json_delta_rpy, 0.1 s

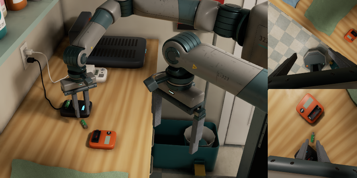R 590 -511 63, -1 0 -100, 98 -20 -1, 30. L 576 -26 279, 0 0 -100, 0 -100 0, 128. Camera 1067 396 867, -52 -64 -57, -77 64 0

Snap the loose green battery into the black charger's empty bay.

{"right": {"position": {"x": -0.2, "y": 0.1, "z": -5.0}, "rotation": {"roll": -0.3, "pitch": -0.3, "yaw": 0.0}}}
